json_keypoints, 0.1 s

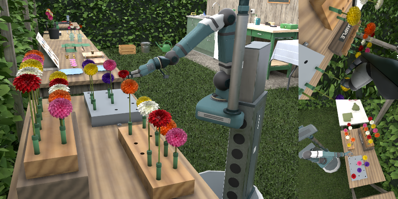R 417 399 191, 90 20 -38, -19 98 5, 10, tips 15 29 124, 15 65 125, 6 44 74. Base. Camera -477 1546 581, 53 -78 -34, -83 -56 1
{"arm": {"points": [308.6, 374.8, 237.1, 419.7, 383.9, 190.2, 413.8, 413.7, 191.8], "thumb": [15.1, 28.6, 124.1], "index": [15.3, 64.7, 125.0], "middle": [6.3, 43.5, 74.1]}, "base": [0.0, 0.0, 0.000]}

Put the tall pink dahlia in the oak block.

{"arm": {"points": [362.4, 371.2, 231.9, 474.5, 369.4, 186.3, 471.4, 399.8, 187.8], "thumb": [14.9, 28.5, 124.1], "index": [15.2, 65.2, 125.1]}}
